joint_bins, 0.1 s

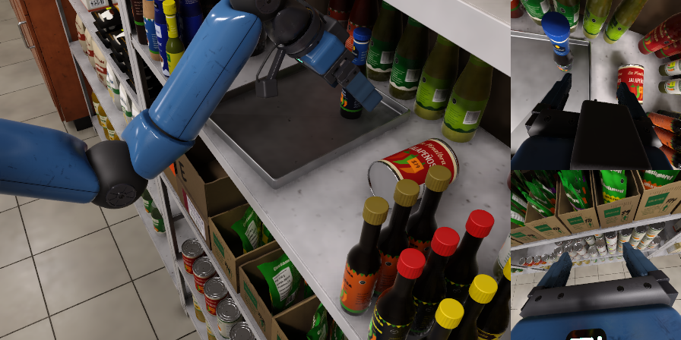R joints 10 -40 131 16 -44 163, 360 -223 1017, 76 6 -65, 3 -100 -6, 94. L joints -4 48 93 7 -101 8, 740 138 1336, 63 -17 -76, -6 -98 17, 86. Torso joints 830. Camera 309 -354 1775, 34 64 -69, 88 -48 -1

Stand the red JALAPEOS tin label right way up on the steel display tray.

128 128 128 128 128 128 255 125 136 114 133 124 133 255 128
